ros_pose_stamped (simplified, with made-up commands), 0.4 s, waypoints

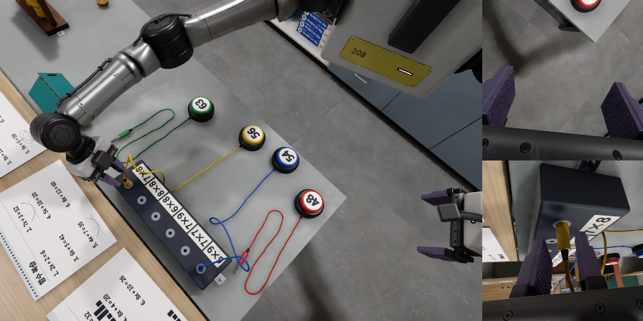R 582 -492 95, -2 53 -84, -100 -6 -1, 28. L 454 171 291, -5 -31 -95, -99 -11 8, 94. Base. Camera 728 -180 775, -43 -6 -90, -40 91 13
right_pose: {position: {x: 0.5818, y: -0.4921, z: 0.0949}, orientation: {x: -0.699, y: 0.659, z: 0.200, w: 0.193}}
right_gripper: {position: 0.0276}
left_pose: {position: {x: 0.4543, y: 0.1707, z: 0.2913}, orientation: {x: 0.739, y: -0.655, z: 0.085, w: 0.132}}
left_gripper: {position: 0.0940}
base: {forward: 0.0000, left: 0.0000, turn_left: 0.000}

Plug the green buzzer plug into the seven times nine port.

right_pose: {position: {x: 0.5682, y: -0.5266, z: 0.2090}, orientation: {x: -0.804, y: 0.580, z: 0.025, w: 0.130}}
left_pose: {position: {x: 0.4546, y: 0.1700, z: 0.2912}, orientation: {x: 0.739, y: -0.655, z: 0.086, w: 0.132}}
